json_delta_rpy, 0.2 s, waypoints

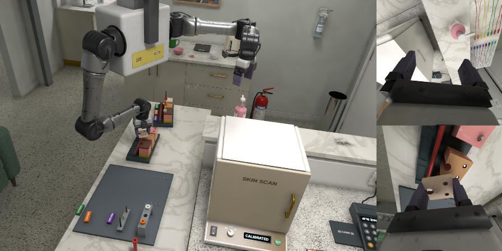R 32 4 140, 0 0 -100, 50 86 0, 54. L 485 209 560, 0 0 -100, 0 100 0, 94. Base. Camera 1034 -961 1134, -48 68 -56, 78 62 7

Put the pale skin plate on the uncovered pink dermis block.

{"right": {"position": {"x": -10.5, "y": 34.7, "z": 5.0}, "rotation": {"roll": 0.0, "pitch": 0.0, "yaw": -9.0}, "grip": 0.47}, "left": {"position": {"x": -0.2, "y": 0.0, "z": -0.1}}, "base": {"forward": 0.0, "left": 0.1, "turn_left": 0.0}}
